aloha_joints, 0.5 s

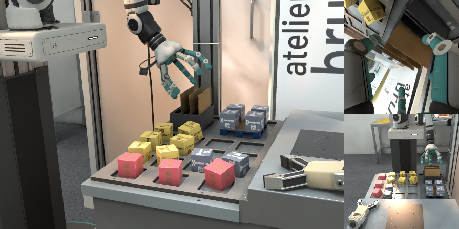R joints -54 31 137 -117 36 93, 426 279 155, 67 3 -75, 19 96 21, 136, tips 0 -76 147, 73 -24 147, 45 62 147, -44 61 147, -72 -23 147. Torso joints 694. Base. Camera 978 -974 446, -43 86 -28, 90 43 -4
[-0.934, 0.547, 2.397, -2.050, 0.620, 1.626, 0.86, 0.000, -0.076, 0.147, 0.073, -0.024, 0.147, 0.045, 0.062, 0.147, -0.044, 0.061, 0.147, -0.072, -0.023, 0.147, 0.694, 0.000, 0.000, 0.000]

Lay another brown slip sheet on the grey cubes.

[-0.932, 0.632, 2.368, -2.117, 0.646, 1.706, 0.86, 0.000, -0.076, 0.147, 0.073, -0.023, 0.147, 0.045, 0.061, 0.147, -0.044, 0.061, 0.147, -0.072, -0.023, 0.147, 0.694, 0.000, 0.000, 0.000]
